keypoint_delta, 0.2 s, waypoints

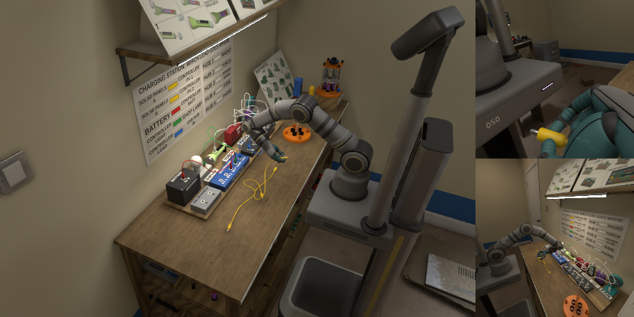R 205 867 1153, 80 60 -8, -10 0 -99, 2, tips 15 28 91, 15 46 92, 5 38 53. Base. Camera 1002, 0 60 80, 100 0 0

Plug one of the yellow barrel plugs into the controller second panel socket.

R495472498495502461490502471t502512494i503489493 B500500500
